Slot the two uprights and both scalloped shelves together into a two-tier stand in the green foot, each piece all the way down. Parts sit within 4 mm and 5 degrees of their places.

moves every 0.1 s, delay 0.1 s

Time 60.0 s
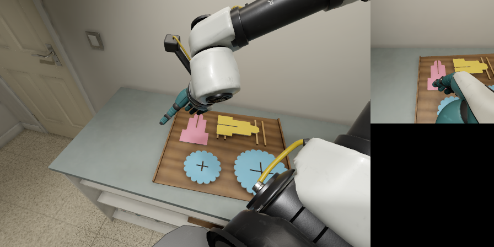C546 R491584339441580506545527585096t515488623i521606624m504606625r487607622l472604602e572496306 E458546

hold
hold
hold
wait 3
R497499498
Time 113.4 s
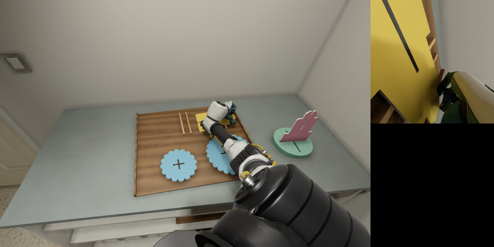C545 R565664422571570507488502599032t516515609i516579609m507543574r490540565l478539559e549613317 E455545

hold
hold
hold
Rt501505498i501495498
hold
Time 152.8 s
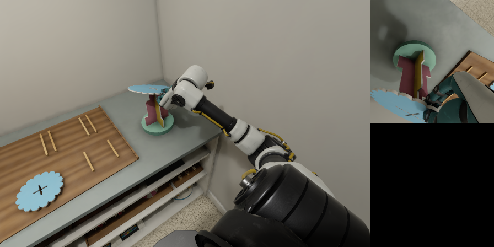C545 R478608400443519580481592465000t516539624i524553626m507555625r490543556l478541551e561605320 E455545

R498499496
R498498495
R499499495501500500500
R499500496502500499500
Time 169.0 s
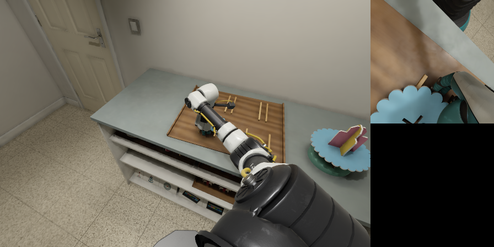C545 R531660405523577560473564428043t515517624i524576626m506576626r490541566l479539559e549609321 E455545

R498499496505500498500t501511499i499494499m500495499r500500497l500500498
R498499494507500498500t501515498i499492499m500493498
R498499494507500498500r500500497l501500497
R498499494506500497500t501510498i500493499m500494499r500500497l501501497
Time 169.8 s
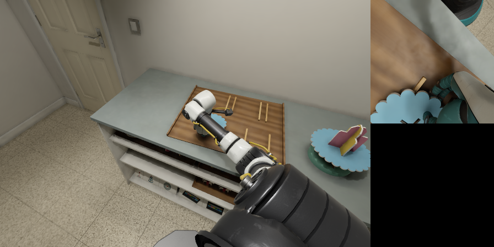C545 R530661403527566570476575438012t516537621i523563624m506564623r491541560l479540555e553613315 E455545

R499499495506500498500t499497502i500499501m500498501l500500504
R498499496507500498500t500502500i500497500m500496500
R498500496507500497500t500504500i500496500m500495500
R497500494509500496500t500504500i500496500m500495500
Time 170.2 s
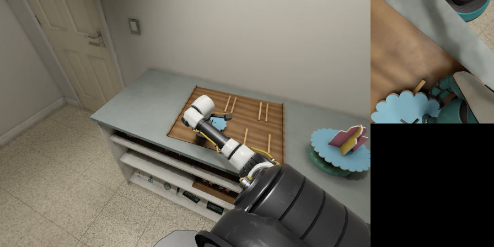C545 R530661401528559576479581445014t515533624i524562625m506562625r491540566l479539559e555616311 E455545

R497499492512500495500i500496500m500495500
R496497491515500494500t500503500i500496500m500495500
R497495491518500493500t500503500i500496500m500495500
R497494491519500493500t500504500i500496500m500495500
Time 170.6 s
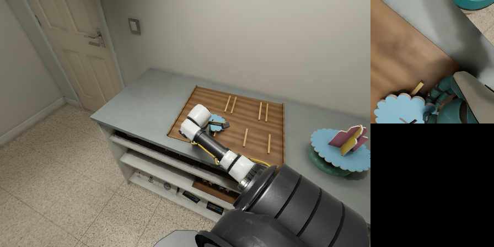C545 R529660399532544584484590459005t515537624i524557625m506556625r491541566l479539559e555620304 E455545

R497493492518500493500t500499500i500495500m500500499
R497492492517500493500t500506498i499498499m500498498
R496491492516500494500t501513495i498497498m500495497r499500497l500501498
R496489492515500494500t502519492i498495497m499492496l501500497
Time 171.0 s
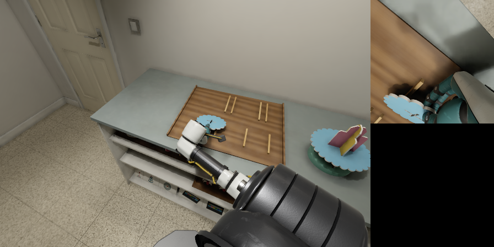C545 R528657397535518592494598483003t515536625i524553626m506554625r491541566l479539559e553626294 E455545

R497486493515499494500t502518493r500500497l501500497
R498481494514500495500t501516494i499492497r500500497l501501498
R498478494511500496500t501515495l501500498
R498484496507500497500r500500497l500500498
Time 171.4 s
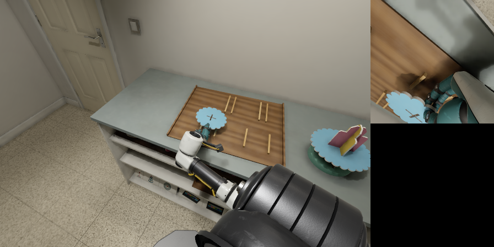C545 R527651394535496593501600504000t516539624i524555625m506554625r490540562l479540556e552629287 E455545

R499494498
Rr500501497l500500498
hold
R498497500r500501498l500501498
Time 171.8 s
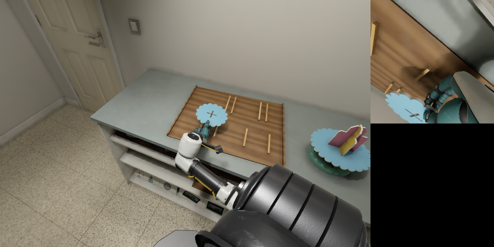C545 R527647393535490593504599510000t515539624i524555625m506554625r490541559l479540554e552630286 E455545

R495488504500504501500
R492477509500508502500m500492497r500501498
R488466513500512503500
R485459516499515503500r499501499l500501499
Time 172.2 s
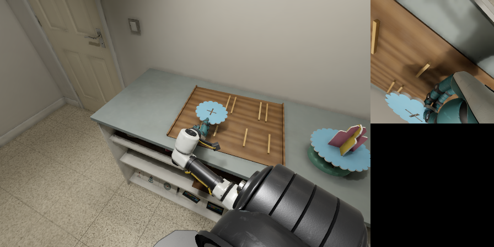C545 R525642395540490591503600509000t515539624i524555625m506554625r490542557l478541552e548630290 E455545

R483455518498516504500
R483455518498516504500
R482456519498516504500
R482454520497516504500
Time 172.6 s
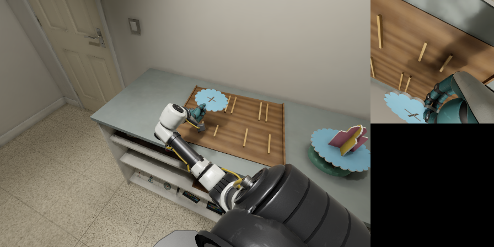C545 R520626402559495580499600507000t515539624i524555625m506554625r490542556l478542551e531626303 E455545

R482454516496516504500
R482452511496515505500
R485458504497512505500
R490467499497509504500
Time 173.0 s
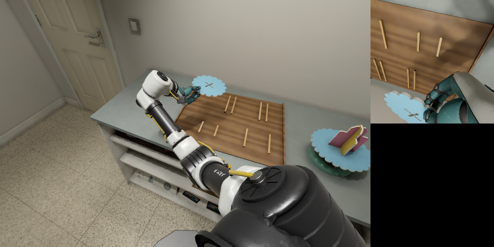C545 R514607408576503565494600502000t515539624i524555625m506554625r490542556l478542551e510612318 E455545

R494480497
R498491498500502501500
hold
hold
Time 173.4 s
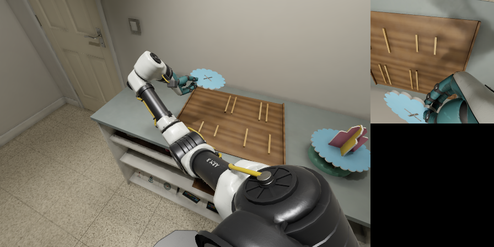C545 R511599408581508558491600500000t515539624i524555625m506554625r490542556l478542551e504605323 E455545

hold
B502500496
B505500487
B508501477
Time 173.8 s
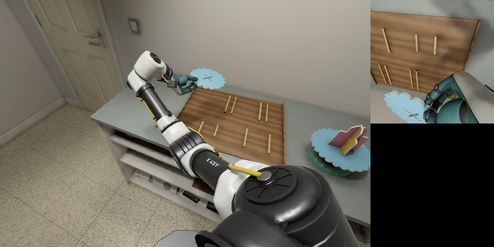C545 R511599408581508558490600500000t515539624i524555625m506554625r490542556l478542551e504605323 E455545

B512501468
B516501459
B519501450
B521501442
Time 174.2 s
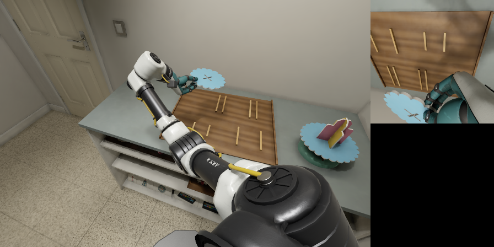C545 R511599409581508558490600500000t515539624i524555625m506554625r490542556l478542551e504605324 E455545

B524501436
B526501431
B528501425
B529501420
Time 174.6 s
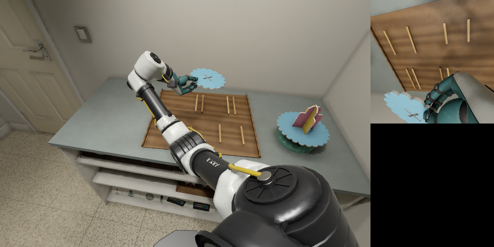C545 R511599409581508558490600500000t515539624i524555625m506554625r490542556l478542551e504605323 E455545

B530501419
B531500417
B531500417
B531501418
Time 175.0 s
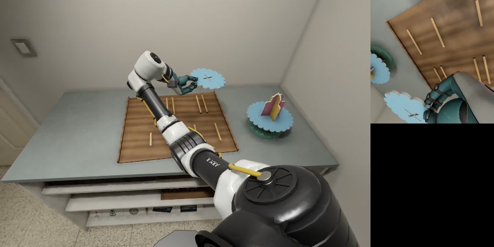C545 R511599409581508558491600500000t515539624i524555625m506554625r490542556l478542551e505605323 E455545

B530501419
B529501421
B528501425
B526501431
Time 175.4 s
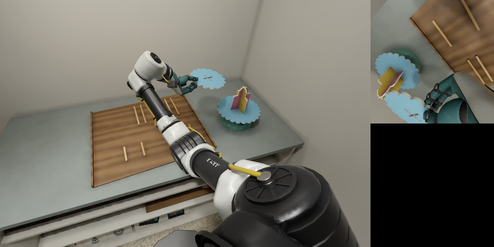C545 R511599408581508558490600500000t515539624i524555625m506554625r490542556l478542551e505605323 E455545

B524501436
B521501443
B518501451
B515501459
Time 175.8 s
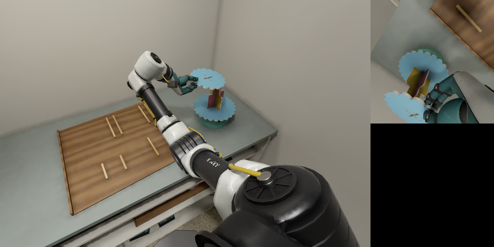C545 R511599408581508558490600500000t515539624i524555625m506554625r490542556l478542551e505605323 E455545

B512501469
B508500478
B504500488
hold
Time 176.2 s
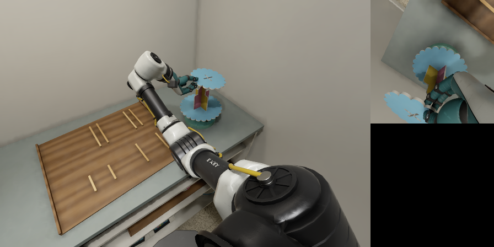C545 R511599408581508558491600500000t515539624i524555625m506554625r490542556l478542551e505605323 E455545

R501498497500500500500
hold
hold
hold
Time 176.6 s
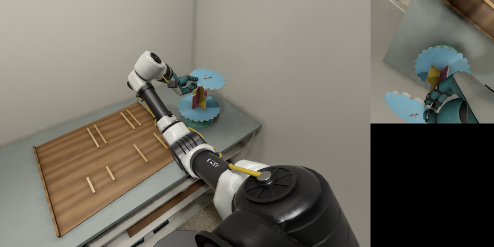C545 R511599408581508558490600500000t515539624i524555625m506554625r490542556l478542551e504605323 E455545

hold
hold
hold
R497493498499498498500
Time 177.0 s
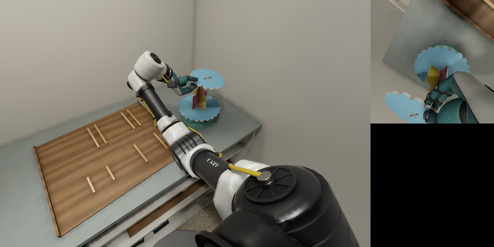C545 R511599408581508558490600500000t515539624i524555625m506554625r490542556l478542551e504605323 E455545

R493489499498496496500
R488486507499497498500
R486488516502500502500
R490494518504501509500
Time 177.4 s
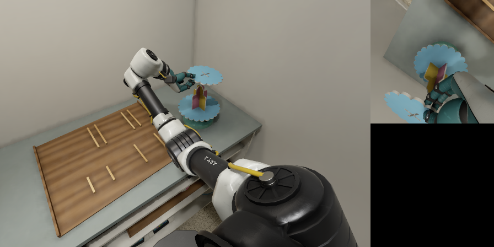C545 R508596411579507561493600498000t515539624i524555625m506554625r490542556l478542551e501603324 E455545

R497502515505501514500
R502510509504501514500
R503515505503501511500
R501511501
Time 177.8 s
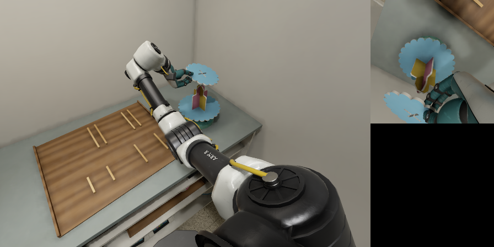C545 R506599417579517559476597504000t515539624i524555625m506554625r490542556l478542551e501598327 E455545

hold
R499498498500499501500
hold
R501498498500500500500
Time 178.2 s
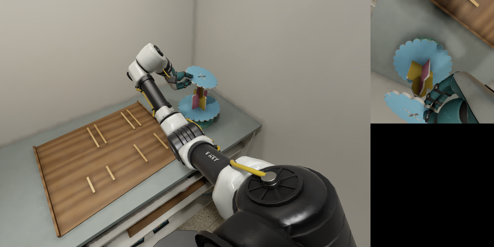C545 R506601417578519560472596505000t515539624i524555625m506554625r490542556l478542551e503599327 E455545

R501500498500500500500
R503509498501498504500
R504518498503496507500
R504518498502497506500
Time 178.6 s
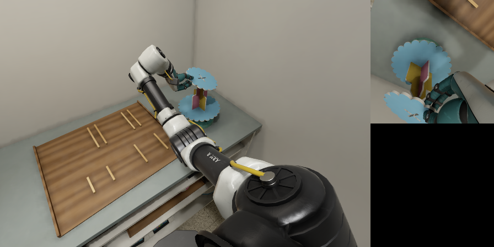C545 R507604417576522561469595505000t515539624i524554625m506554625r490542556l478542551e504601326 E455545

R501511498
R500503499
hold
hold
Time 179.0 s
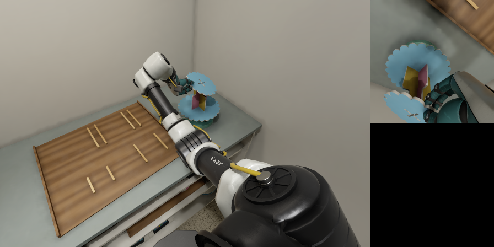C545 R507609417574524563465594506000t515539624i524554625m506554625r490542556l478542551e508605325 E455545

R500498498
hold
hold
R500498498
R501498497
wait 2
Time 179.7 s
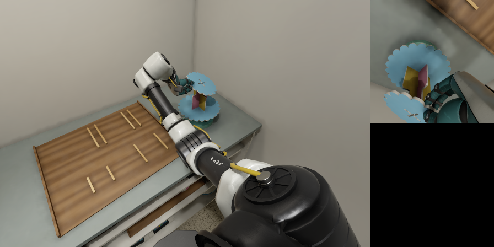C545 R507609417574524563465594505000t515539624i524554625m506554625r490542556l478542551e508605324 E455545

R500497498
hold
R499498499
R498500499501499500500
R498502499
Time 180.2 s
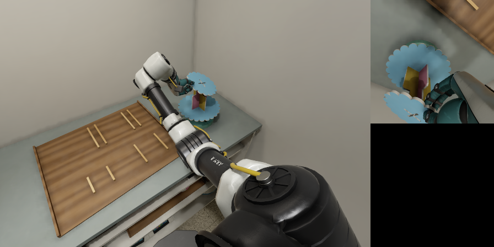C545 R507609417574524563465594505000t515539624i524554625m506554625r490542556l478542551e508605324 E455545

R499502498
R499501499
R498499499
R497498499
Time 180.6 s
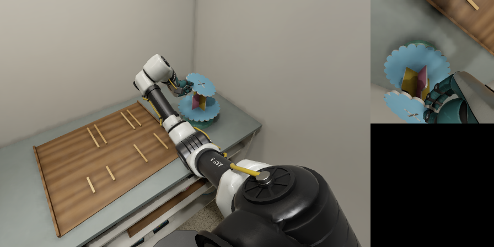C545 R507611417573523564465594506000t515539624i524554625m506554625r490542556l478542551e509606324 E455545

R496498498
R496499498
R498500499500500498500
R499503499499500494500
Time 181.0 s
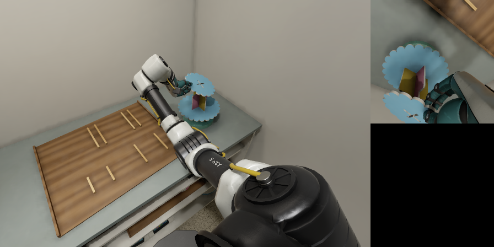C545 R505611417573523564465594506000t515539624i524554625m506554626r490542556l478542551e507605324 E455545

R499505499499500491500
R498506498498500489500
R499507498498500488500
R500508498498500486500
